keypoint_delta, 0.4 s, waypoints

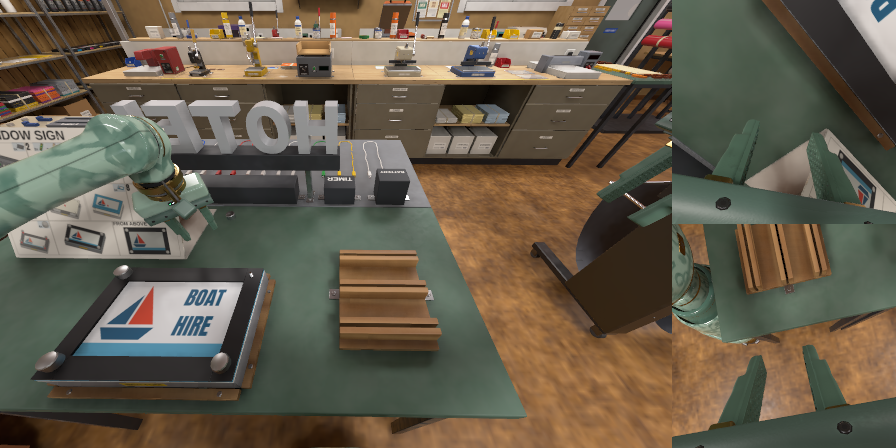R 365 176 219, -44 90 1, 0 -1 100, 35. L -300 349 345, -2 99 15, -83 7 -55, 46. Base. Head 0 44. Camera 451, 0 70 72, 100 0 0

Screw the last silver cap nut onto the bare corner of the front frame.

R500500500 L502502548522503476450496529 B500500500
